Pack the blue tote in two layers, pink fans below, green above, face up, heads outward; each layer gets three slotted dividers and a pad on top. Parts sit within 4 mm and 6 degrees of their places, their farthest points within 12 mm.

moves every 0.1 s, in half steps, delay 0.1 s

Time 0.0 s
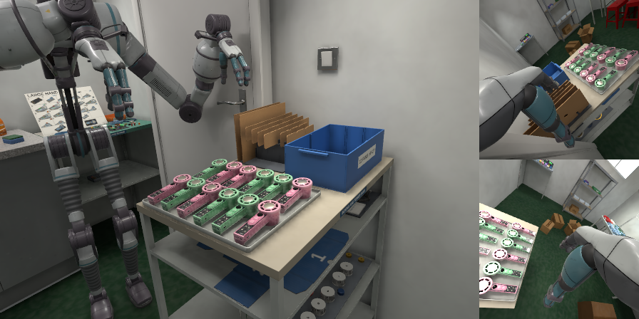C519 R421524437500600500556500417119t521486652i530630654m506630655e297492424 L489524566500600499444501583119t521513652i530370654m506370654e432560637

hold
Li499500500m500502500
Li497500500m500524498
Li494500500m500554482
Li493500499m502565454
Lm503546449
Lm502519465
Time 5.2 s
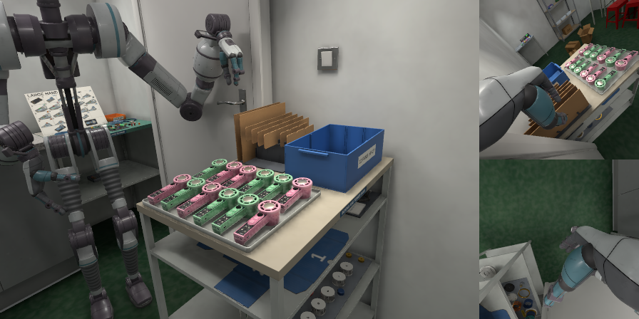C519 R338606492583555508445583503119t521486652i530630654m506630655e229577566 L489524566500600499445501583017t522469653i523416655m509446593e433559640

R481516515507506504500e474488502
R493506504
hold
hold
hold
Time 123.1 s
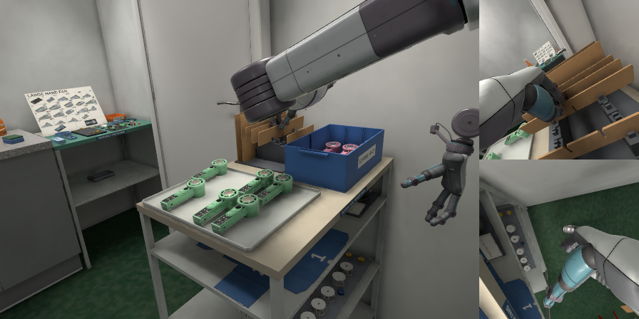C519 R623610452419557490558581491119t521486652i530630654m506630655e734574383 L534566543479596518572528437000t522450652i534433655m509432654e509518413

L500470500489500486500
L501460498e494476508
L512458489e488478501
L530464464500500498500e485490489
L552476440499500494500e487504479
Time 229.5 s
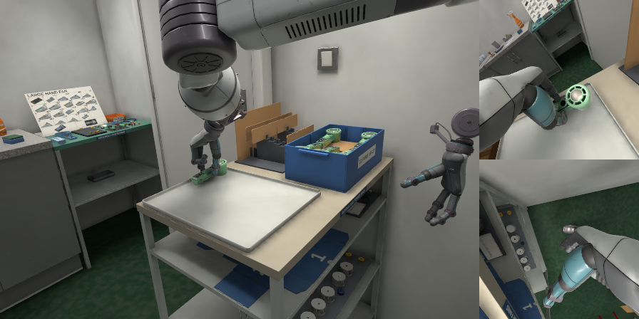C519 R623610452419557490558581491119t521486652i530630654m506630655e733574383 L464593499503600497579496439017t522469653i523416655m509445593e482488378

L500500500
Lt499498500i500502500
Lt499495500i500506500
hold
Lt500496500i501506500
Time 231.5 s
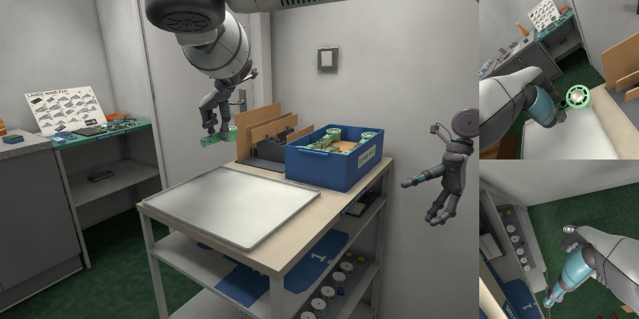C519 R623610452419557490558581491119t521486652i530630654m506630655e733574383 L478560501502600498579497439010t521464653i523422655m509445580e479472374

L611470519e511486537
L611478519e513492544
L614486520e516496552
L613498518500500500500e517502555
L613496518502500500500e522502558
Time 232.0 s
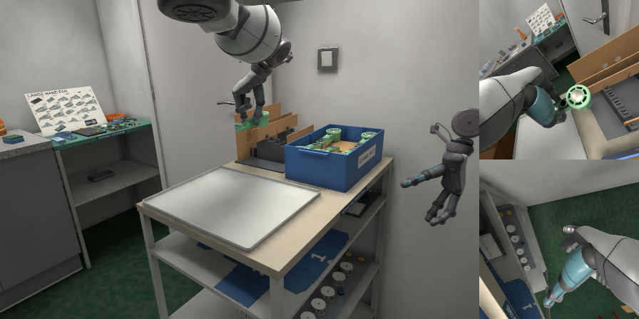C519 R623610452419557490558581491119t521486652i530630654m506630655e733574383 L507552505503600499579497439010t521464653i523422655m509445579e482469385

L615498518e525504562
L613498518e530504567
L613500518501500498500e533506568
L613498518e535506570
L615500518e542510572
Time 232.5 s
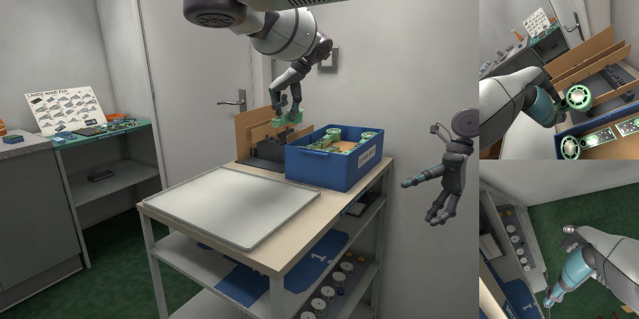C519 R623610452419557490558581491119t521486652i530630654m506630655e733574383 L538551510504600501579498439010t521464653i523422655m509445579e489470402

L613502518e546512573
L613502518502502500500e551510574
L613512516e554516573
L611512517501500498500e560518572
L603516519e561520566
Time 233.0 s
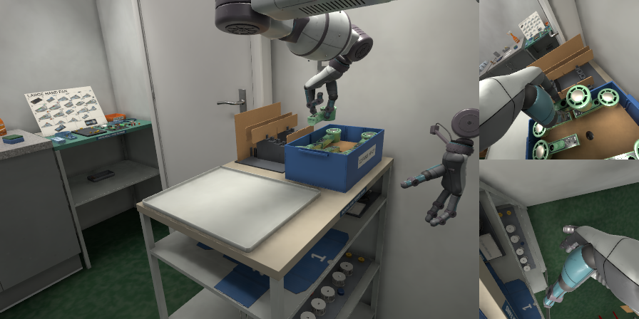C519 R623610452419557490558581491119t521486652i530630654m506630655e733574382 L569553515504600502579498439010t521464653i523422655m509445579e503474422

L592528513e559528558
L563534508502500500500e542528539
L532534507
L511524502
hold
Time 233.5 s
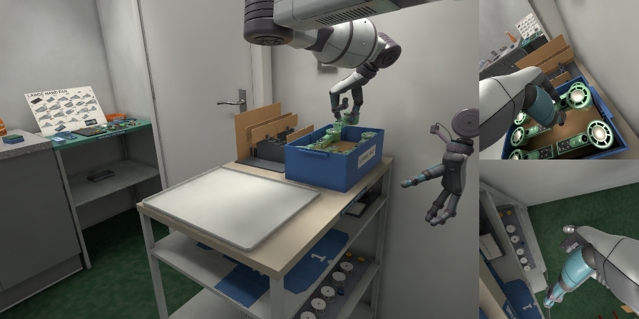C519 R623610452419557490558581491119t521486652i530630654m506630655e733574383 L589560518505600503579498439010t521464653i523422655m509445579e515480435

hold
hold
hold
hold
L500516500
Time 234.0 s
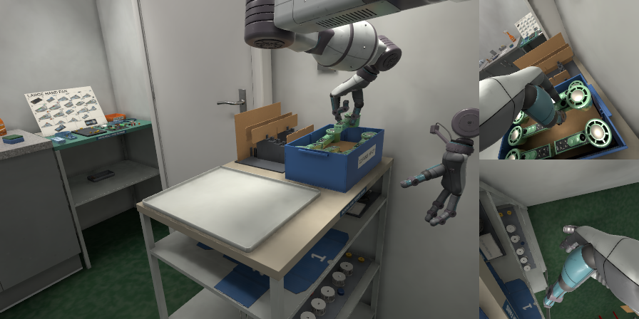C519 R623610452419557490558581491119t521486652i530630654m506630655e733574383 L590561518505600503579498439010t521464653i523422655m509445579e516481436

L500534500501498498500
L502552501e504532499
L500558502e509530502
L502556501502500500500e509528502
L502544501
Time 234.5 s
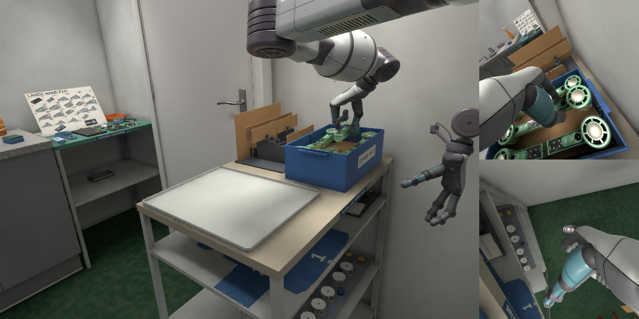C519 R623610452419557490558581491119t521486652i530630654m506630655e733574383 L590571519506600504580497440010t521464653i523422655m509445579e517487436

L500530500
L500520498
L500510498
hold
L500502500
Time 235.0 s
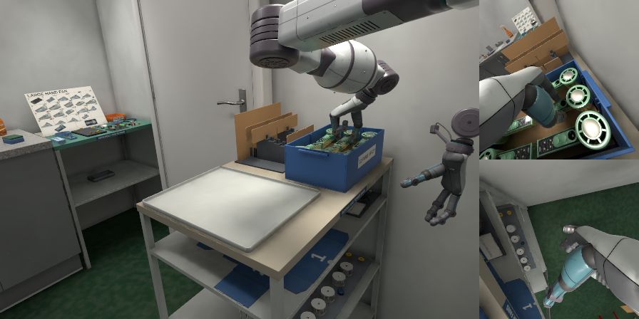C519 R623610452419557490558581491119t521486652i530630654m506630655e733574383 L590579519506600504580498440010t521464653i523422655m509445579e518491436

hold
L500502500t502487497i502513496m500500499
Lt501496499i501505499m500500499
Lt500501500i500499500m500500501
Lm500500501
Li500499500
Lt500501500
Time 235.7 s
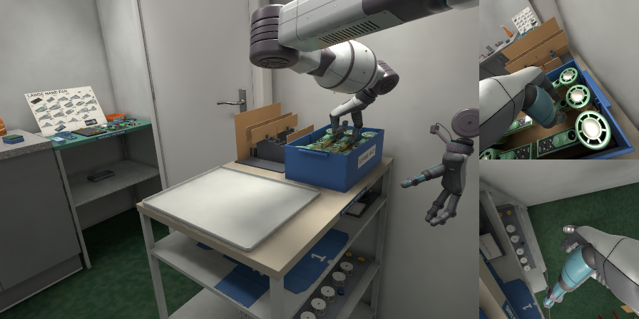C519 R623610452419557490558581491119t521486652i530630654m506630655e733574383 L590579519506600504580497440012t521465653i523420655m509445580e518492436

Lt500503500i499498500
Lt500505500i499494499m500500502
Li499495499m500499505
Lt501501500i500498500m500501505
L500498500t501499500m500500507
L500484500i500501500m500500504
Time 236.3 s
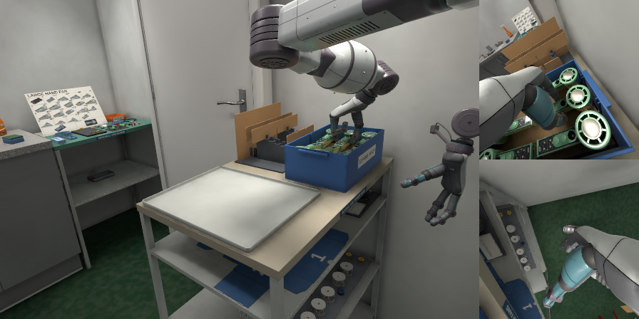C519 R623610452419557490558581491119t521486652i530630654m506630655e733574383 L590579519506600504580497440020t521470653i522415655m509445584e518492436

L500468500t500499500m500500503
L500458500m500500503e496472501
L500462500e497472503
L500476502m499500503
hold
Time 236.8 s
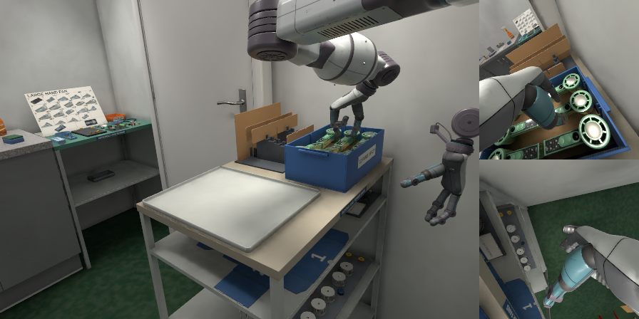C519 R623610452419557490558581491119t521486652i530630654m506630655e733574383 L590571519506600505580498440018t522469653i523416655m509445590e517487436

L500500500m500500502
hold
L498496500t500498500i500502500m500500501
L491486504500498502500t500495500i501505500
L476474510501496504500t500492500i501508500
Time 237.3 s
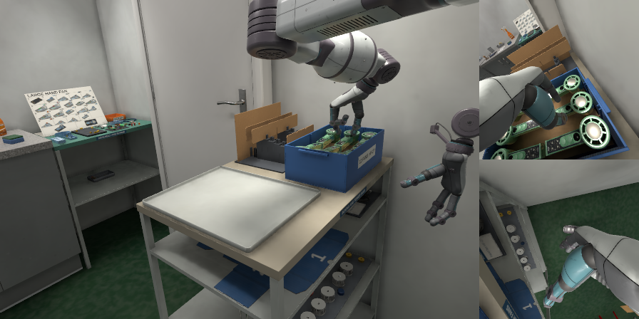C519 R623610452419557490558581491119t521486652i530630654m506630655e733574383 L590570519506600504580497440017t522468653i523416655m509445593e517486436

L451472520501494506500t500490500i501510500
L427478530504490507500t500498499i500502499e483476490
L410486538504486509500t500492498i501508498m500500498e485478489
L405492541505486511500t499499500i500502500m500501500e487486491
L407494541505486511500t500499501i500501501m500500501e492490492
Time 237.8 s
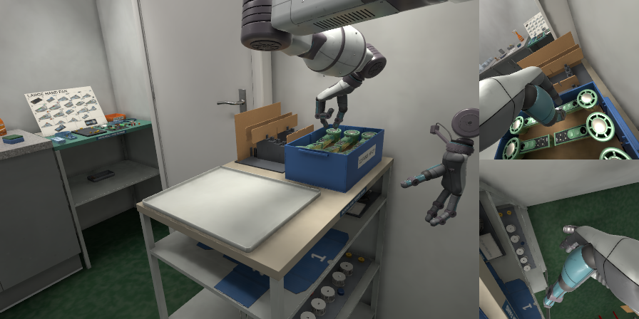C519 R623610452419557490558581491119t521486652i530630654m506630655e733574383 L575565525500600507584504446002t522459652i524426654m508445592e513481433

L416500536503488512500t500499501i500500501m500500501e495494495
L433498530502490510500t501495499i501505499m500500499e498494499
L453502519502494508500t500499500i500501500m501500500e500498500
L476500510t500497499i500502499m500500499
L493498504502498501500t500492498i501507498m500500497
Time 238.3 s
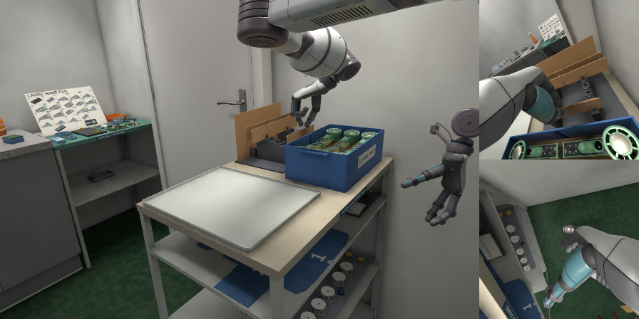C519 R623610452419557490558581491119t521486652i530630654m506630655e733574383 L554564534491599509588512455000t522454653i525430654m509446592e512480432

Lt499500500i500500501m499500500
Lt500497499i500503499m500500499
Lt500504501i500496501m500500502
Li499496501
L500504500
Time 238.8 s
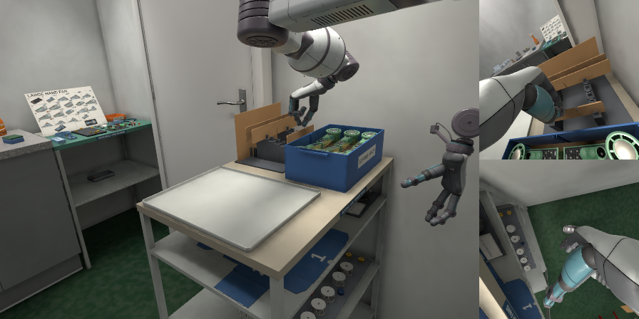C519 R623610452419557490558581491119t521486652i530630654m506630655e733574383 L553564535490599509589513456000t522452652i525432654m508446591e512480432

L500516500
L502528500
L502532500500502502500
L500526500
L500516500500500500500
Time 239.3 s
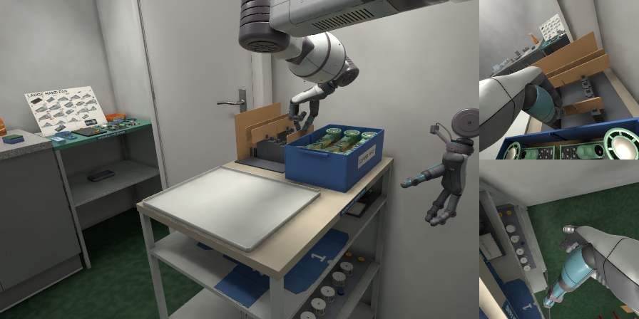C519 R623610452419557490558581491119t521486652i530630654m506630655e733574383 L553569535490599509588514455000t521455653i524428655m508446593e513483432

hold
hold
hold
Lt500499501i500502500
Lt500496501i501506500
Lt500495500
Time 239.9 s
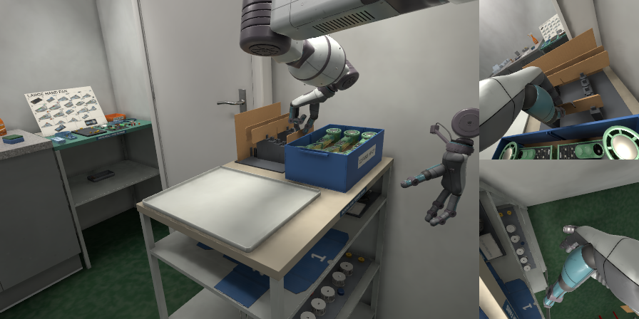C519 R623610452419557490558581491119t521486652i530630654m506630655e733574383 L553571535490599509588514455000t521455653i524428655m508446593e513484432

hold
Lt501494498i501506498m500500499
Lt501489496i502511496m500500496
L500498500t501485495i502515494
L498484500500500498500t501486495m500500496e496484501
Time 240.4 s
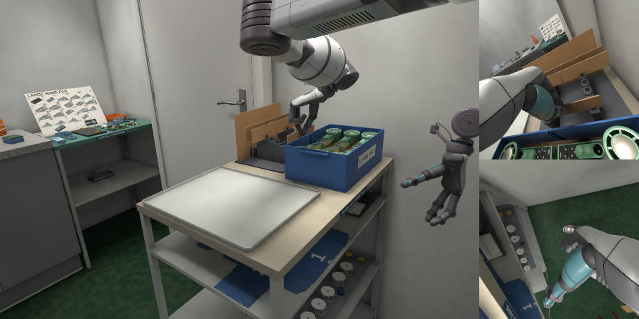C519 R623610452419557490558581491119t521486652i530630654m506630655e733574383 L553571535490599509588514455000t522451653i525433655m508446591e513484432

L497468503497500495500t502486495m500500496e493474497
L499454502m500500496e490472494
L500448498497504497500m500500496e487470491
L507442486499518496500e474462477
L515434478500534498500m500500496e460452462
